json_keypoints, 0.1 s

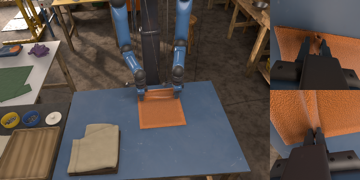R 434 -120 846, 0 -1 -100, 100 -1 0, 10. L 434 126 846, 1 0 -100, 100 0 1, 27. Base. Camera 1397 -118 1911, -70 -3 -71, 4 100 -8
{"right": {"points": [433.5, -118.9, 965.8, 418.6, -119.5, 845.8, 448.5, -119.9, 845.8]}, "left": {"points": [433.4, 125.8, 966.1, 457.7, 126.0, 846.2, 410.7, 126.1, 845.9]}, "base": [0.0, 0.0, 0.000]}

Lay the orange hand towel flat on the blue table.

{"right": {"points": [437.4, -119.8, 963.6, 406.2, -120.0, 843.5, 469.0, -120.7, 843.6]}, "left": {"points": [438.3, 125.3, 963.6, 471.8, 125.6, 843.8, 405.9, 125.8, 843.5]}, "base": [-0.1, 0.0, 0.000]}
